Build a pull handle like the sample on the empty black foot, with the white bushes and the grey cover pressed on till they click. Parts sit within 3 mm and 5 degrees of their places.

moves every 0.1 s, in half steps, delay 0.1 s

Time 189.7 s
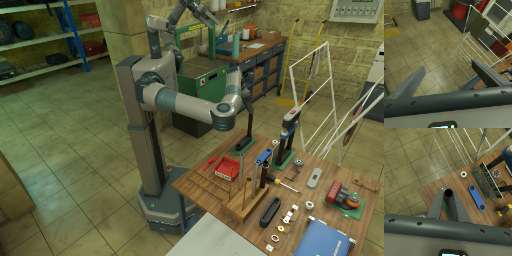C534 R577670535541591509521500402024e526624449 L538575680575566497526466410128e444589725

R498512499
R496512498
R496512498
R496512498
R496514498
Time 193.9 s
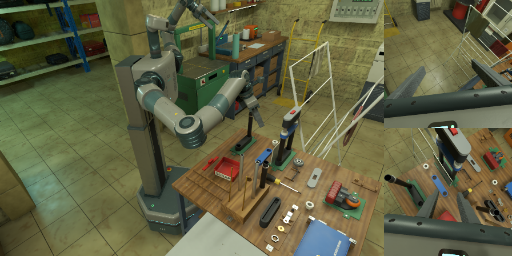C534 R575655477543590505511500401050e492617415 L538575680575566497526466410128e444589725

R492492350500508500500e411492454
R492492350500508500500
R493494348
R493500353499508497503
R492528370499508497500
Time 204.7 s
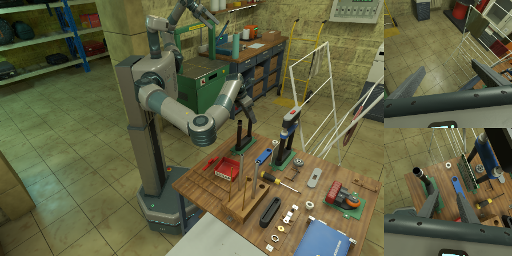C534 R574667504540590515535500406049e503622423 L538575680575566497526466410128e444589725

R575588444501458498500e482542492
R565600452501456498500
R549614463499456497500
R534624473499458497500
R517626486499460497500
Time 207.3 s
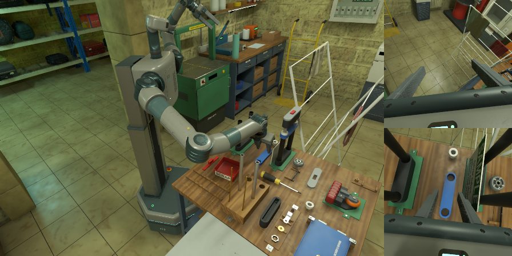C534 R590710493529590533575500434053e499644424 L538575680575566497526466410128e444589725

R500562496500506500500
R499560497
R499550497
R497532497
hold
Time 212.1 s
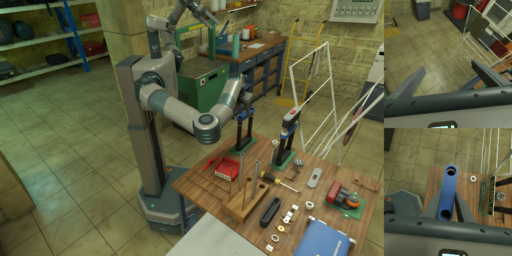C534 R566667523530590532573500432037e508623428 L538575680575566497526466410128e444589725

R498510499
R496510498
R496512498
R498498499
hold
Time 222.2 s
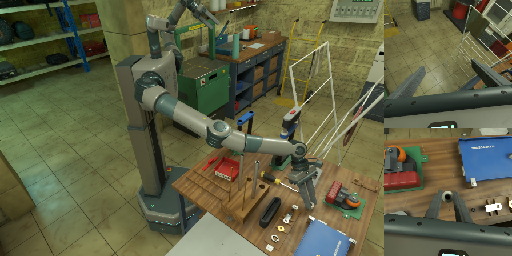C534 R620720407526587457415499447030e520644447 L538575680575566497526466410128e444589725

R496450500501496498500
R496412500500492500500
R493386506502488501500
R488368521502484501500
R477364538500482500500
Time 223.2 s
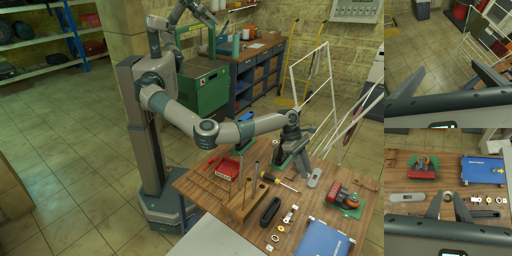C534 R612684422534586462425500434030e508630428 L538575680575566497526466410128e444589725

R425458625501482503500
R426460629501484503500
R426462629502484501500
R429462632502484501500
R433460632502484501500
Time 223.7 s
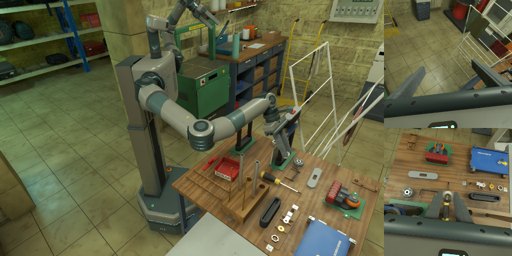C534 R598676447538586467434500425030e502628423 L538575680575566497526466410128e444589725

R438460635501484503500
R442458636501482503500
R448456639501482503500e545478537
R454456639500482500500e549462541
R459454642500484500500e557428549
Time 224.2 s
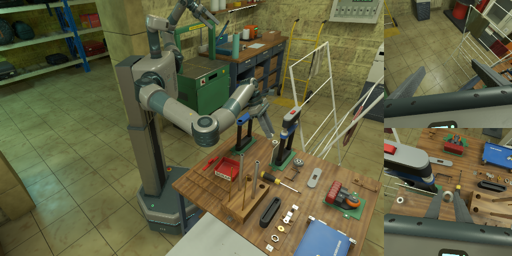C534 R587667474541587471443500418030e507625427 L538575680575566497526466410128e444589725

R466454642500484500500e562412562
R472452643502484501500e562400569
R476452643502482501500e562416578
R483450643502482501500e560412588
R485450642502484501500e558420596
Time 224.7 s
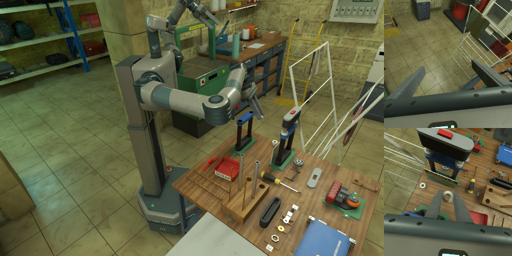C534 R582658503545586476453500412030e518610438 L538575680575566497526466410128e444589725

R487452643500484500500e556430601
R486464640500482500500e553450604
R489506620500480500500e544492583
R491548590502482501500e534524561
R494572552502486501500e522548529
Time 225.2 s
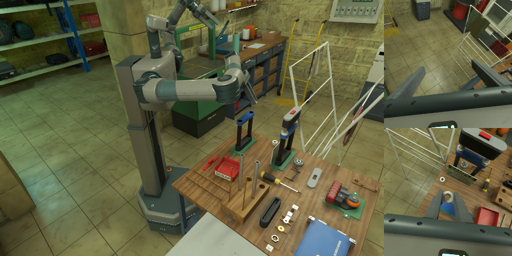C534 R580653530547586481464499407030e530597458 L538575680575566497526466410128e444589725

R496570524e513548515
R497548507e507534505
hold
hold
hold
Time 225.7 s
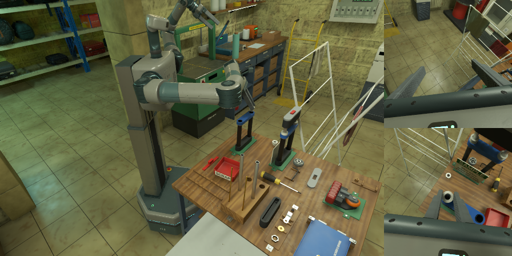C534 R579664534547587484468500405030e532605462 L538575680575566497526466410128e444589725

hold
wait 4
R497498497
hold
hold
R496500498
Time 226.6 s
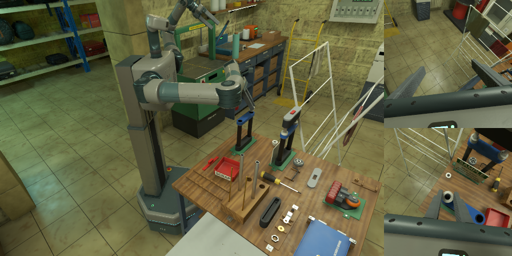C534 R579664534547587484468500405030e532605461 L538575680575566497526466410128e444589725

R497504501
R497508501
R497510501
R498512499
R496512498
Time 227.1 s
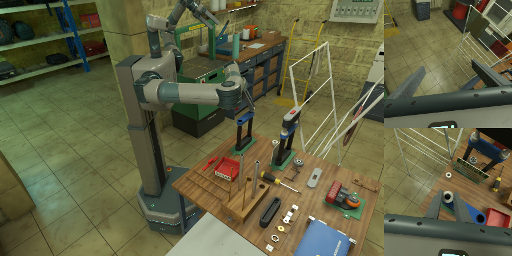C534 R579665535547587484468500405030e533606462 L538575680575566497526466410128e444589725

R496512498
R496512498
R496512498
R496510498
R496508498
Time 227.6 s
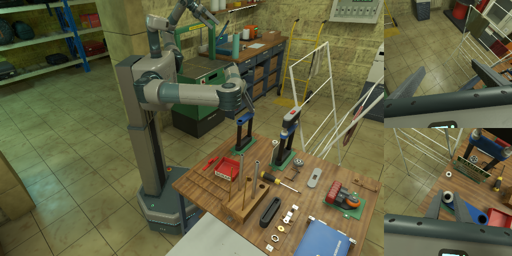C534 R579668535547587484468500405030e533607462 L538575680575566497526466410128e444589725

R498508499
R498508499
R498508499
R499512497
R499514497
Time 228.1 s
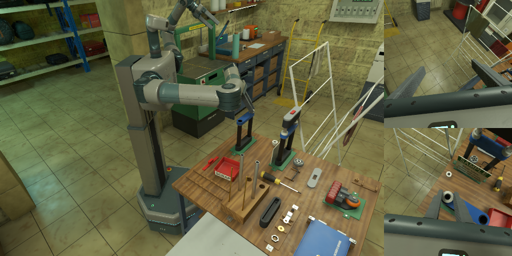C534 R579669535548586484468500405030e533608462 L537575680575566497526466410128e444589725

R497516497
R498518499
R498520499
R498524499
R499526497
R497528497
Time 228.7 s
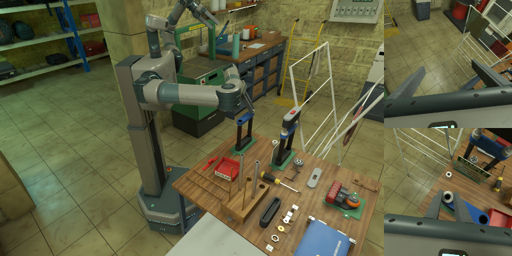C534 R579669535548586484468500405030e533609462 L537575680575566497526466410128e444589725

R499500497502500501500
R499500497501500503500
hold
hold
hold
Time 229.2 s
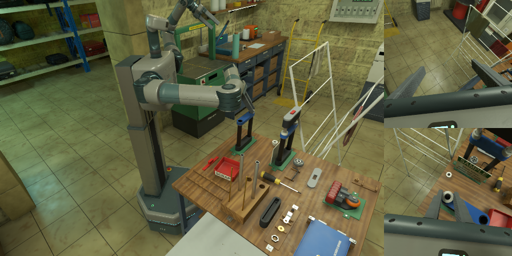C534 R580669535548586484468500405030e533609462 L538575680575566497526466410128e444589725

hold
R495500498502500501518
hold
hold
hold
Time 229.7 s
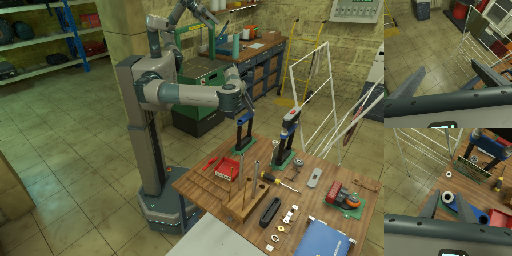C534 R579669535548586484468500405048e533609461 L538575680575566497526466410128e444589725

hold
hold
R498476499
R501454498500496500500
R518438495499484502500
R538446488499470502500
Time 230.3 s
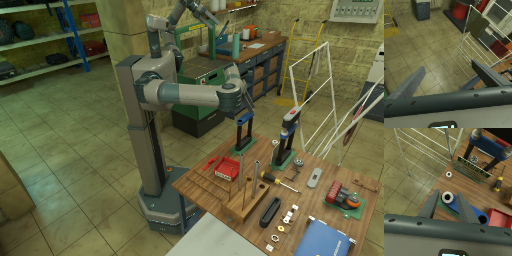C534 R579667535548587485469501405048e533607461 L538575680575566497526466410128e444589725

R568486480499462502500
R590532470499460502500
R603570465501462503500
R608588463502462501500
R607596466502462501500e492564483
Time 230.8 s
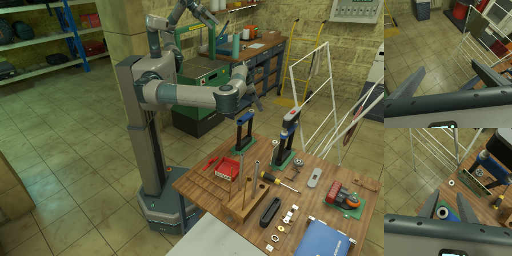C534 R593666531548588495491500400048e529608455 L538575680575566497526466410128e444589725

R602600466500462500500e496560494
R590610470500462500500
R572622475500462500500
R551632483500462500500
R531634490500464500500
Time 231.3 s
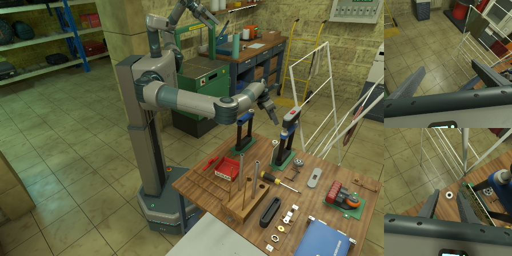C534 R612686525546589508517500401048e528621453 L538575680575566497526466410128e444589726

R513616495500472500500
R503590499501482498500
R498554499
R496528498
hold
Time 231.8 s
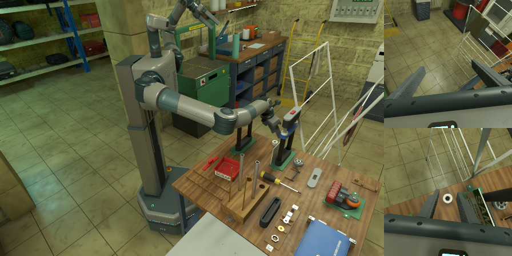C534 R616708524543589516534500406048e527633454 L538575680575566497526466410128e444589726

hold
hold
hold
R499520497
R500540496
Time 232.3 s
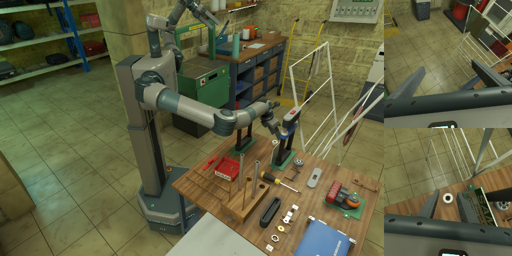C534 R616709524544588516534500406048e527635454 L538575680575566497526466410128e444589726

R500558496
R500558496e502528514
R499542497
hold
hold
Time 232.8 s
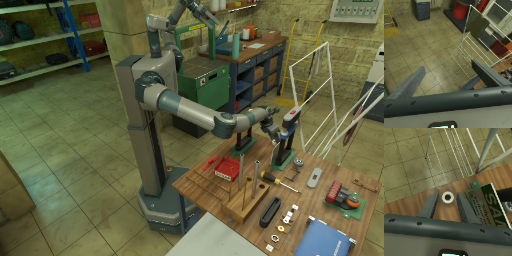C534 R617719523544589516534500406048e527639456 L538575680575566497526466410128e444589725

hold
hold
R496500498500498500460
R496498498500498500460
R496498498500500500460
R498498499500500500490
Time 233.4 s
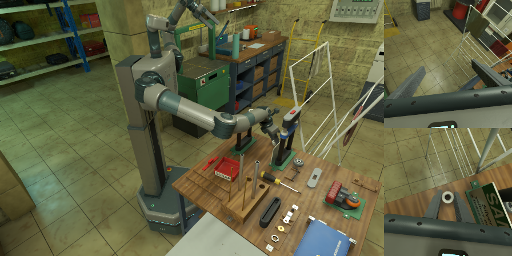C534 R617720523544588516535500406030e527640456 L538575680575566497526466410128e444589725

R498498499500500500490
R498498499500500500490
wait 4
R498478499
R498454499
R496418498
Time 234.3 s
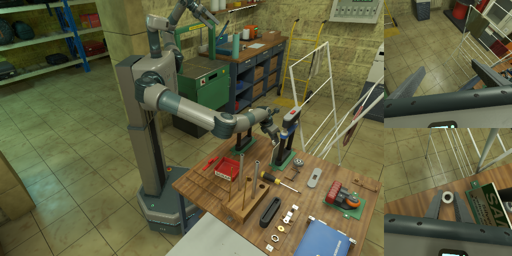C534 R617719523544589516535500406030e527639456 L538575680575566497526466410128e444589725

R495392498
R484374497500502500500
R474366495
R456370491
R439374489e479424454
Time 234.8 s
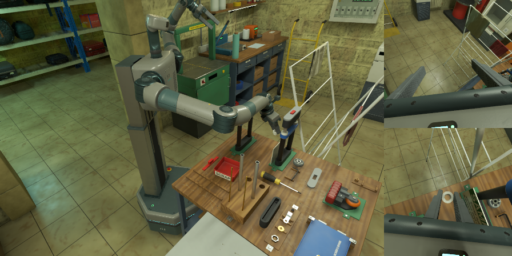C534 R614697523544588516534500406030e527629452 L538575680575566497526466410128e444589725

R421384485
R407394483502502501500
R394404482
R389412479
R384416480499502502500
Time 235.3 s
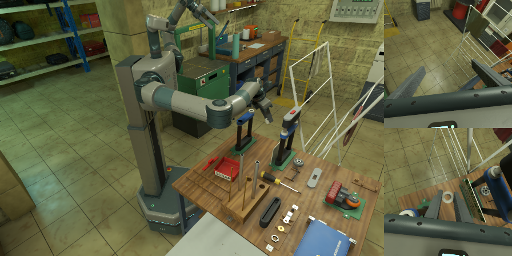C534 R598675520545588516533500406030e521615441 L538575680575566497526466410128e444589725

R383418479e453446449
R382418481e453446453
R382420481e450444454
R380424480e451450459
R383434479501502503500e450456460
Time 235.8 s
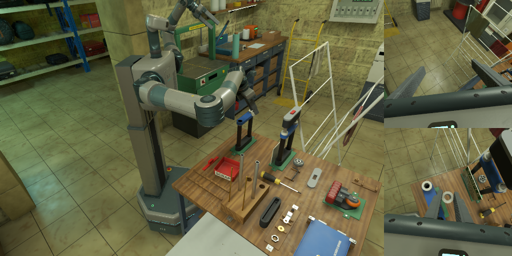C534 R576659517545588515532500405030e511605430 L538575680575566497526466410128e444589725

R401482482e460486467
R423532486e472514474
R453562492
R476564494
R488546497
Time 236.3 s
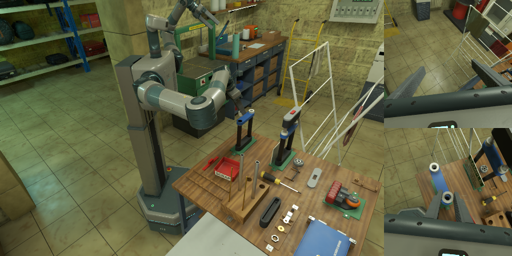C534 R560659514544589515532500405030e503603424 L538575680575566497526466410128e444589726

hold
hold
hold
hold
hold
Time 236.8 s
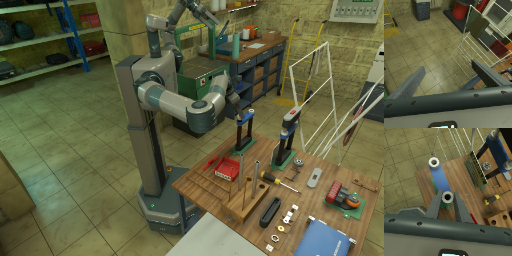C534 R559664514544589515532501405030e503606423 L538575680575566497526466410128e444589725

R498500499
R500502500
R500506500
R501510498
R499512497
R497512497
R496512498
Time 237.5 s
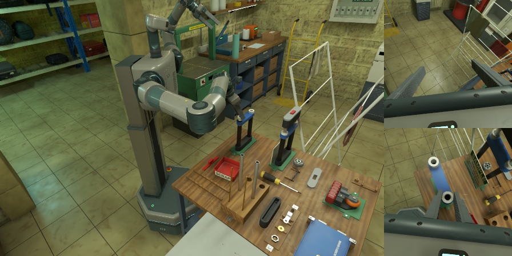C534 R559666514544589515532501405030e503608423 L538575680575566497526466410128e444589725

R496512498
R496514498
R496516498
R496520498
R497522497
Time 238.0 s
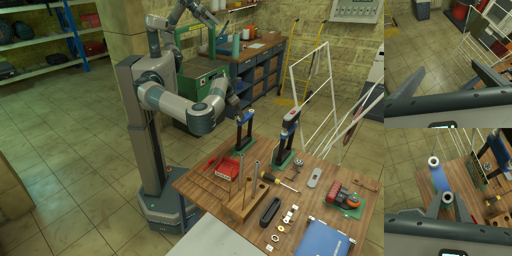C534 R559666514545588516532501405030e503609423 L537575680575566497526466410128e444589726

R497524497
R497526497
R497528497
R499500497500500500500
R497498497499500502500
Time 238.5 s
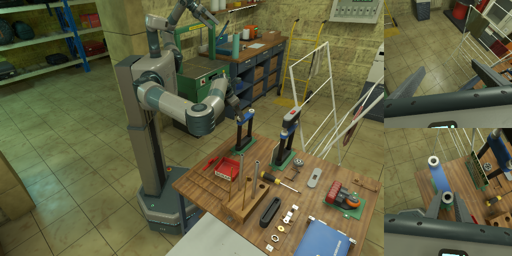C534 R559667514545588516532501405030e503610423 L537575680575566497526466410128e444589726

R499498497
hold
hold
hold
R496492498497500501500
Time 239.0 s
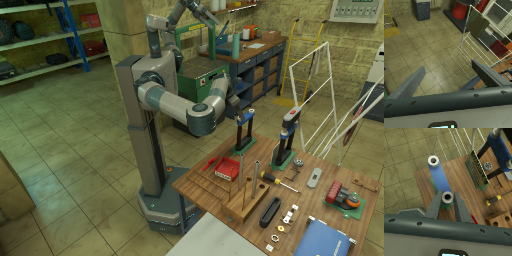C534 R559667514544588516532501405030e503609423 L538575680575566497526466410128e444589725

R497486497
hold
R496490498
hold
hold
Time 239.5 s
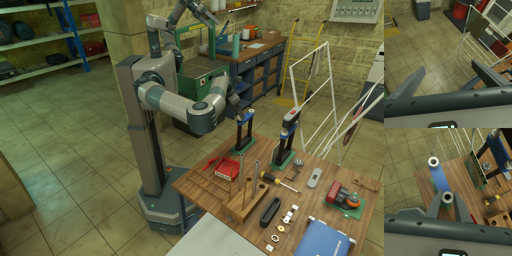C534 R559665514544589515532500405030e503608423 L538575680575566497526466410128e444589725

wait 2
R498502499
R498506499
R498508499
R496510498
R496510498
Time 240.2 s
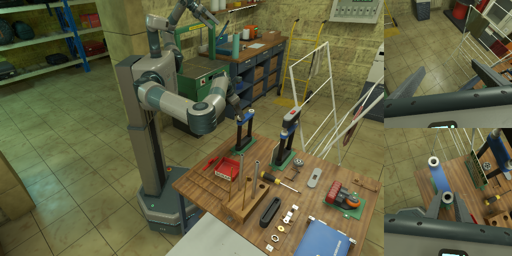C534 R559666514544589515532500405030e503608423 L538575680575566497526466410128e444589725

R496512498
R496510498
R498498499
R499498497
hold
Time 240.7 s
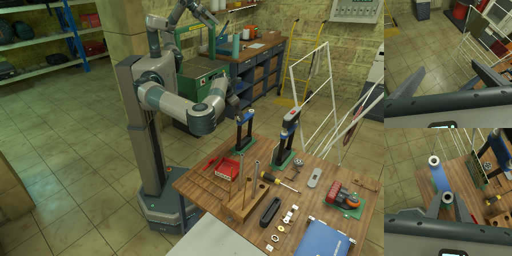C534 R559667514544588515532500405030e503609423 L537575680575566497526466410128e444589726

hold
hold
hold
R496492498
R496488498
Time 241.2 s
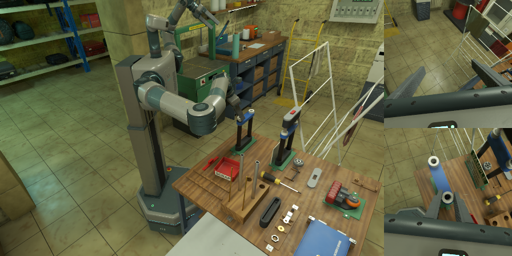C534 R559667514544589515532500405030e504609423 L538575680575566497526466410128e444589725

R496488498
hold
hold
R499496497
hold
hold
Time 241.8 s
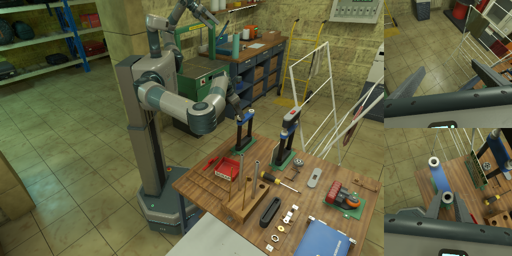C534 R559665514544589515532500405030e503608423 L538575680575566497526466410128e444589725

R498500499
R498502499
R496506498
R496510498
R496510498
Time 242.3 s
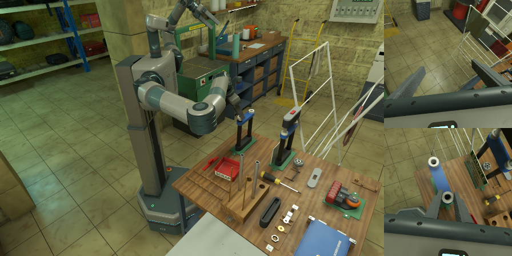C534 R559666514544589515532500405030e503609423 L538575680575566497526466410128e444589725

R496510498
R496510498
hold
R498498499500500500500
R499498497
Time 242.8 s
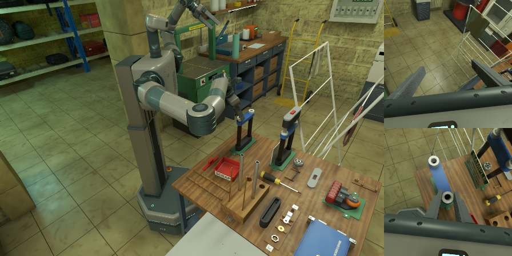C534 R559667514544588515532500405030e503610423 L537575680575566497526466410128e444589726

hold
hold
hold
hold
R496492498
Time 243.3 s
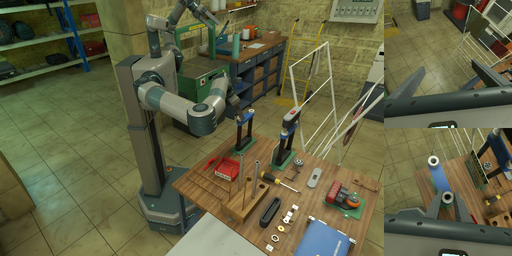C534 R559667514544588515532500405030e503610423 L538575680575566497526466410128e444589726

R498488499
R498488499
hold
hold
hold
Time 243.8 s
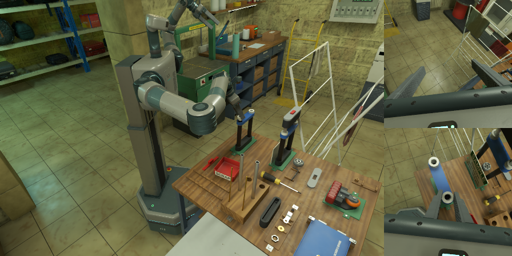C534 R559665514544588515532500405030e503609423 L538575680575566497526466410128e444589725

hold
R497500497
R497502497
R498506495
R499508497
R499510497
R498510499
R496508498
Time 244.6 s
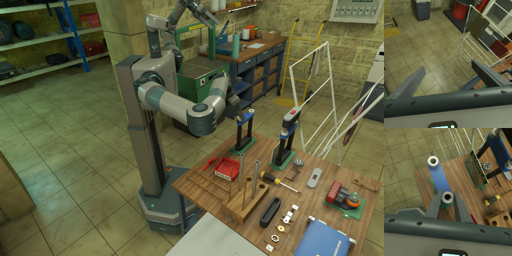C534 R559666514544588515532500405030e503610423 L538575680575566497526466410128e444589725

R496508498
R498498499500500500500
R498498499
hold
hold
